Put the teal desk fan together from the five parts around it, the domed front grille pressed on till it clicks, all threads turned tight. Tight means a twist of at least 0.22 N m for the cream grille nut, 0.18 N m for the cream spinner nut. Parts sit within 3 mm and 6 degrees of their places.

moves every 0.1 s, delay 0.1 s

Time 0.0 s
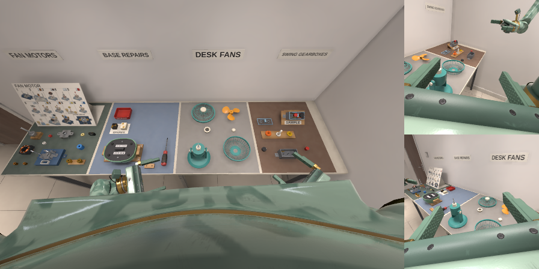C561 R574642295432508573571484568110e629571233 L457658291594507532532504405110e415612215

hold
R500496502498501500500 L496500496500498500500
R500490506495504499500 L490500490500496500500
R500487512492507498500 L486500486500495500500
R500487517488509498500 L485499485500494500500
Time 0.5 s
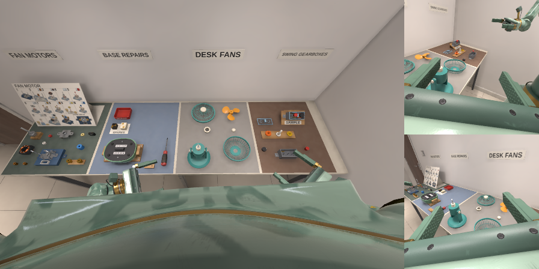C561 R574638299438516577576489564110e631566234 L453658286592508538538504408110e415610211

R500488520486511498500 L485499486500494500500
R500490521485511497500 L485500486500494500500
R501492521485511497500 L485500486500494500500
R501493521485511498488 L485500485500494500500
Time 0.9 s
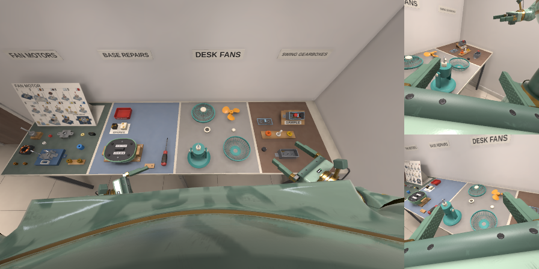C561 R575634308453537580586499551110e635556239 L446658280588508546546504411110e415607202

R500493521485511498500 L485500485500494499500
R500493521486511497476 L485500485500494499500
R501494521486511497500 L484500485500494500500
R501495520485511498500 L485500486500495500500
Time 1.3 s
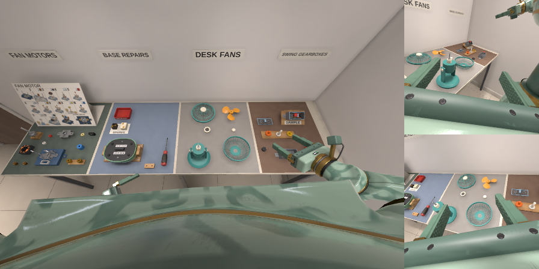C561 R575631317466553577592504538084e635551244 L440658274584508554554504416110e415604196

R501495519485511498486 L486500486500495500500
R501495519485511497500 L487500486500495500500
R501495519485511497485 L490499490501496500500
R500495519484511497500
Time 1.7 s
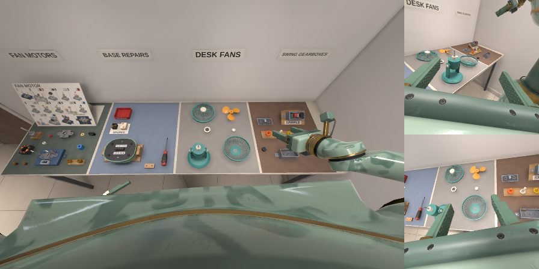C561 R575629326480570569598507521055e634555248 L435658268580508560560504420110e415602192

R500496519484511497486 L499500500
R499496518484511498500
R499495518484511498491
R499495518485511498500
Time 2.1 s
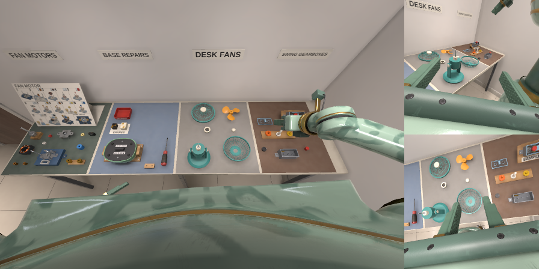C561 R575627335494585552600506502032e629567256 L434658268580507560560504420110e415602192

R499495518486511498500
R499495517486510497500
R499495515489508498500
R499495513493506498500
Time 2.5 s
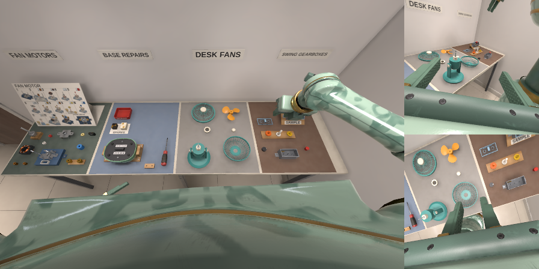C561 R574624343503594535599502487032e621575269 L434658268580507560560504420110e415602192

R499497508496503499500
R500498503
hold
hold
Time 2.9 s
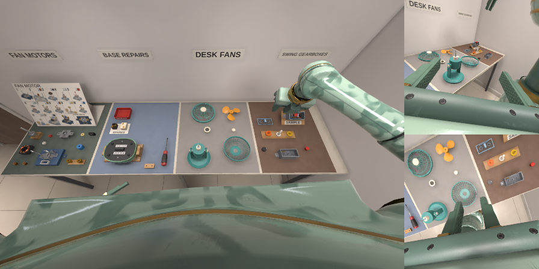C561 R574624345505595531599500484032e618576273 L434658268580507560560504420110e415602192

R500500500
R500501500 L500501500
R500504500e501500502 L500504500e499503500
R500507500e502502503 L500507500e496507499
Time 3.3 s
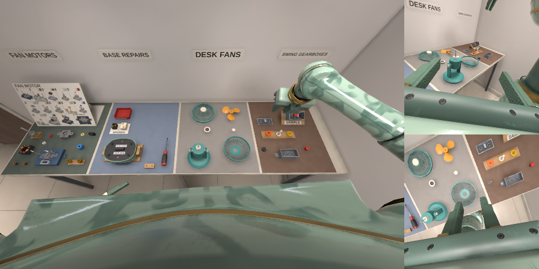C561 R574624345505595531599500484032e619575273 L434658268580507560560504420110e415602192

R500511500e502507503 L500511500e495510499
R500515500e501512502 L500515500e495513499
R500518500e501516502 L500519499e494516500
R500522500e501518501 L500522499e495519501
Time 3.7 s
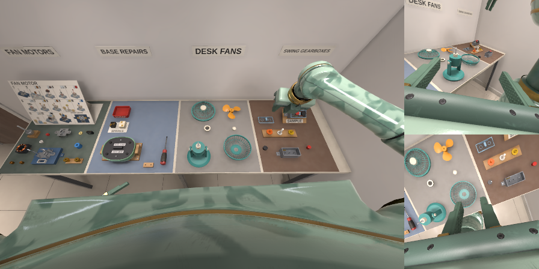C561 R574624345505595531599500484032e619573274 L434658268580507560560504420110e412601192

R500525500e500519501 L500525500e496521503
R500525499e500520501 L500525500e497521504
R500522500e500518501 L500521500e497519502
R500518500e501517502 L500518500e497517499
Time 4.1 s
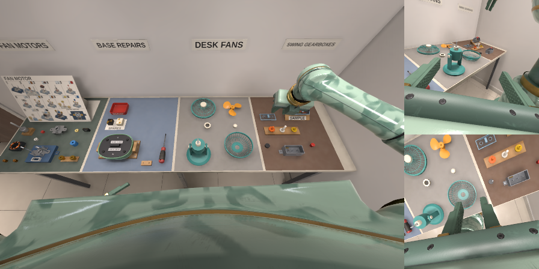C561 R574626345505595531599500484032e620573274 L434660268580507560560504420110e411601193

R501519500e501518501 L500520500e498519500
R500519500e501518501 L500519500e498519500
R500519500e500518501 L500519500e498519500
R500519499e500519501 L500520500e498519500
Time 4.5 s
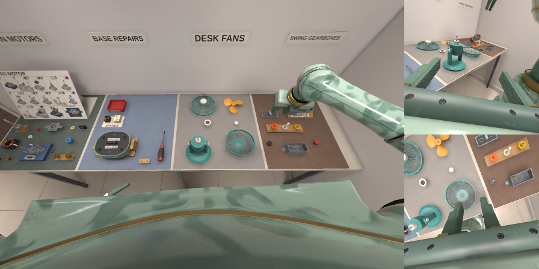C561 R574625344505595531599500484032e620572274 L434660267580507560560504420110e410600192

R500521499e500519501 L500520500e498519500
R500520500e500519502 L500519499e498519500
R500520500e500519502 L500521499499500500500e499520501
R500520500e500519502 L500520500e499519501
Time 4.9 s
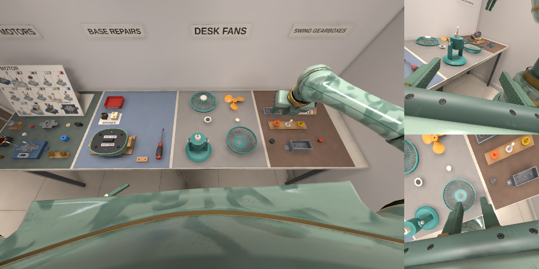C561 R574626344505595531599500484032e620571273 L434660267580508560560504420110e410600192

R500519500e500518502 L500519500e498519501
R500518500e501518502 L500518500e498518500
R500520500e500519502 L500520500e499519501
R500520500499500500500e500519502 L500520500e499519502
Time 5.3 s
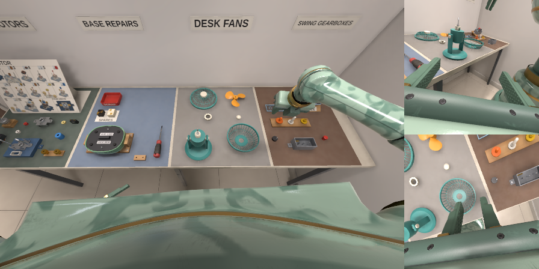C561 R574626343505595531599500484032e621570273 L435660266580508560560503420110e409598191

R500519499e501518502 L500518500e498518501
R500517500e501517502 L500517500e498518500
R500518500e501518501 L500519500e499519501
R500520499e501518501 L500520500e499519502
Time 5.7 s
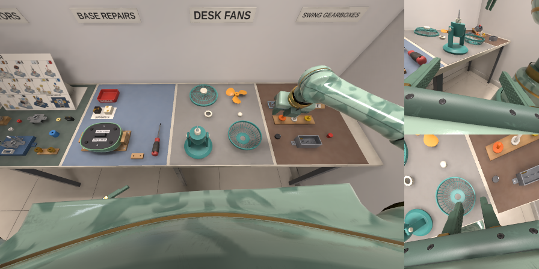C561 R574625342505595531599500484032e621569273 L435660265580508560560503420110e408598191

R500520500e501518501 L500519500e499519502
R500519500e501518501 L500519500e499518501
R500518500e502518502 L500518500e498518501
R500519500e502518502 L500519499e498518501
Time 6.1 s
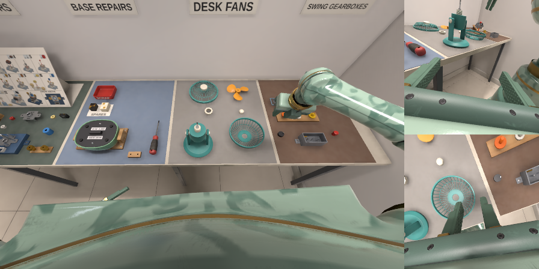C561 R574625340505595531599500484032e622569272 L435660263580508560560503420110e408598190

R500520500e501519502 L500520499e499519502
R500519500e502518502 L500519500e499519502
R500518500e502517502 L500519500e498518502
R500518499e502517502 L500518500e498517501
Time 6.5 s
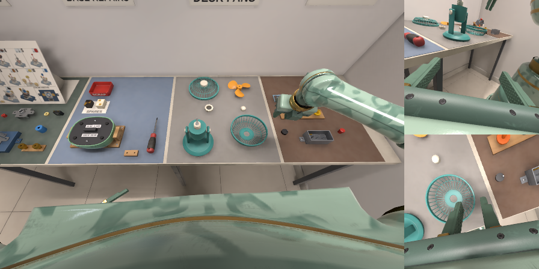C561 R574625338505595531599500484032e623567270 L435660261580508560560503420110e407596188

R500515500e503516502 L499514500e497515499
R500510500e502512502 L500510500e497512499
R500505500e502506501 L500506500e498507500
Le499503501
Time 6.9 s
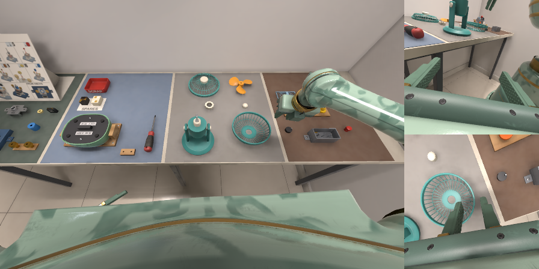C561 R575623337505595531599500484032e624567270 L435658260580508560560504420110e406595186

hold
L500501500
hold
hold
R500510499501500500500
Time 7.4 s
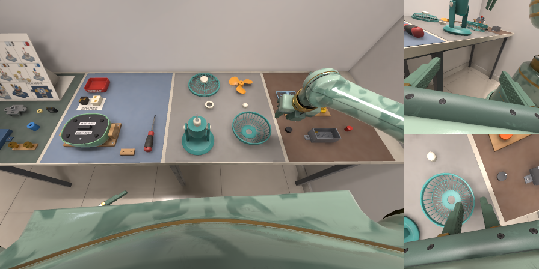C561 R575623337505595531599500484032e624567270 L435658260580508560560504420110e406596186

R500519499
R500524499
R500525500
R499522500501500499500
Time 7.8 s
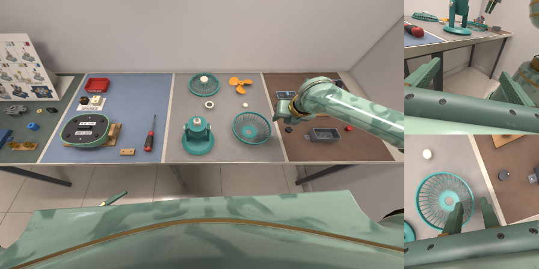C561 R575632336505595531599500484032e623571269 L435658260580508560560504420110e406596186

R499516500
R500508500
hold
hold
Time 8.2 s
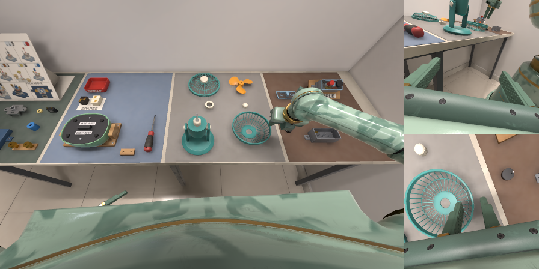C561 R574638337506595532599499484032e622573268 L435658260580508560560504420110e406596186

hold
R500509501
R499519502
R500523502
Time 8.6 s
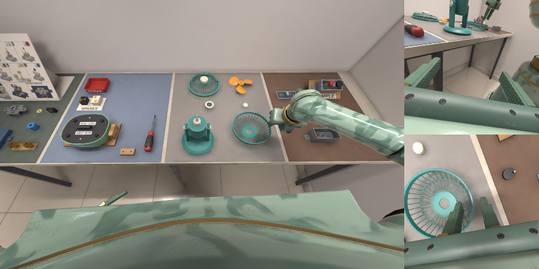C561 R574642337506595532599499484032e620575269 L435658260580508560560504420110e406596186

R500523501
R500519500
R499513500
R500506500
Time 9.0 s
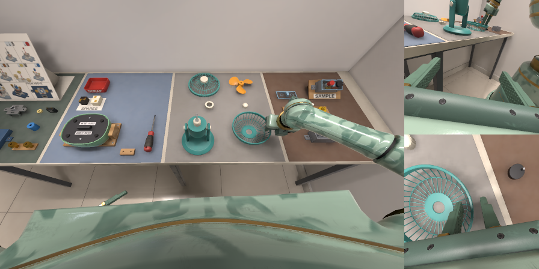C561 R574650337506595532599499484032e618579268 L435658260580508560560504420110e406596186

R500502500
hold
hold
R500499500500500500468
hold
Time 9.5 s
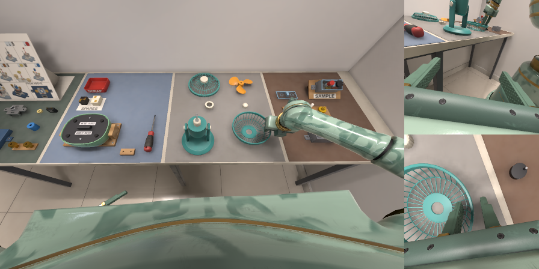C561 R574651337506595532599499484017e618579268 L435658260580508560560504420110e406596186

hold
hold
hold
hold
R499488499500498500500
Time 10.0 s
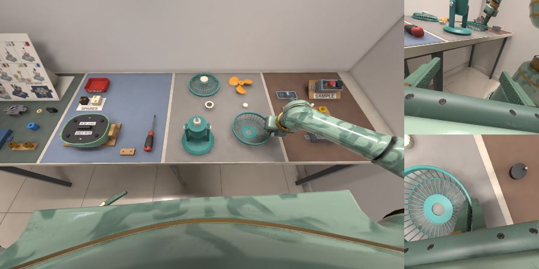C561 R574650338506595532599500484005e618579268 L435658260580508560560504420110e406596186

R498474499500496500500
R494461500500494500500
R489455500499492500500
R484453500499491500500
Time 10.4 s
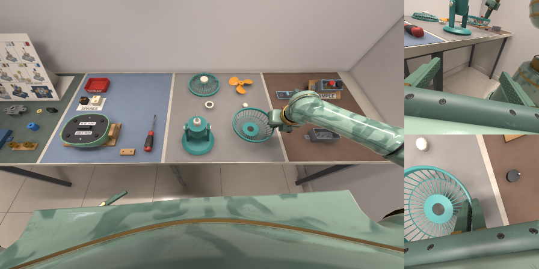C561 R572635337503595532600499493005e621572270 L435658260580508560560504420110e406596186

R481453500500491500500
R476455500500491500500
R472458500500491500500
R468461500500491501500
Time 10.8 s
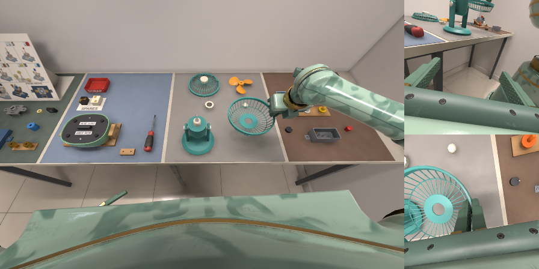C561 R561615337499595532600499507005e620568276 L435658260580508560560504420110e406596186

R465463500500491501500
R462466500500491500500
R459469500500490500500
R457472501500491500500
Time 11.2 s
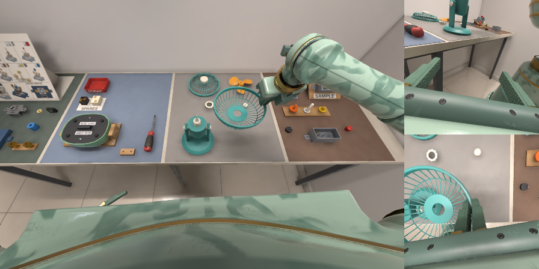C561 R545600337494595532598499521005e611565289 L435658260580508560560504420110e407596186

R456476500500491500500
R454480500500491501500
R453485500499491501500
R456493499500492501500e464501521
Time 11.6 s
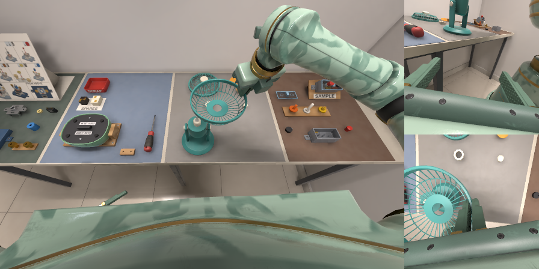C561 R525591337490595530594499534005e597561302 L435658260580508560560504420110e407596186

R460501499500492501500e467507515
R473508500500494501500e478511507
R487512500
R496509499500499500500
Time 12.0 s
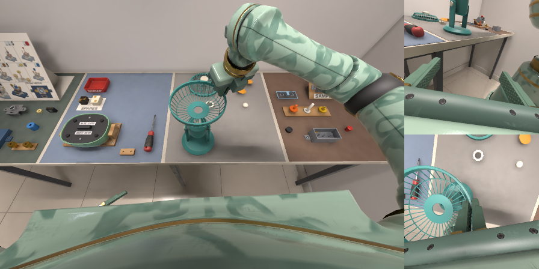C561 R512594337487595529591500542005e587564306 L435658260580508560560503420110e407595186

hold
R500500500
R500499500500500501500
hold
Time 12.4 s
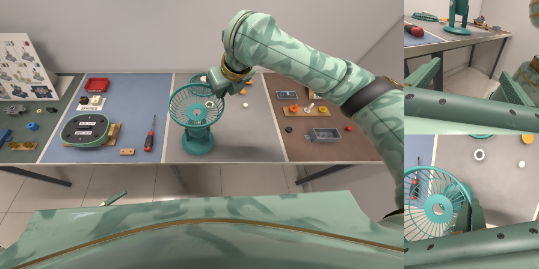C561 R512595337487595529590499543005e586565306 L435658260580508560560503420110e407595186

R500501500
R500506502500500501500
R500512503
R500517503500500502500
